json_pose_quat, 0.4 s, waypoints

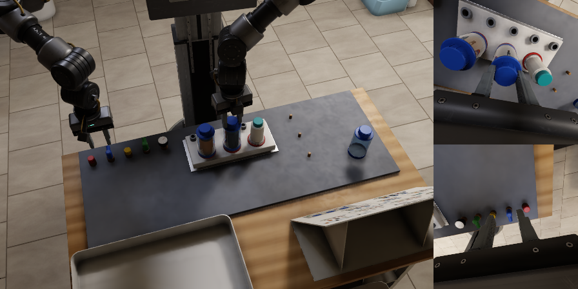R 496 -369 189, 0 0 -100, 10 -100 0, 38. L 477 28 174, 0 0 -100, -20 98 0, 37. Base. Camera 1305 -131 1200, -59 8 -81, 16 99 -3
{"right": {"position": [0.496, -0.369, 0.189], "rotation": [0.002, 0.999, 0.049, 0.001], "gripper": 0.038}, "left": {"position": [0.477, 0.028, 0.174], "rotation": [0.002, -0.100, 0.995, 0.000], "gripper": 0.037}, "base": [0.000, 0.000, 0.000]}

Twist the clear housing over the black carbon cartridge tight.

{"left": {"position": [0.479, 0.028, 0.173], "rotation": [0.001, -0.452, 0.892, 0.001], "gripper": 0.047}}
